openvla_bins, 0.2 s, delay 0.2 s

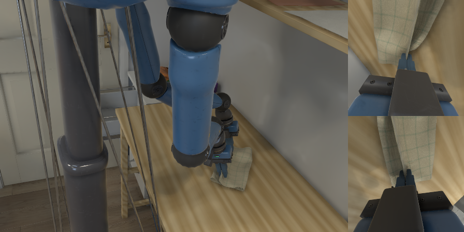R 191 221 1306, 25 82 51, 93 -5 -37, 7. L 241 138 1452, 22 88 43, -93 6 37, 3. Base. Camera 1665, 7 -85 -52

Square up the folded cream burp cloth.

128 126 127 131 125 135 104 128 127 128 131 125 134 96 128 128 128
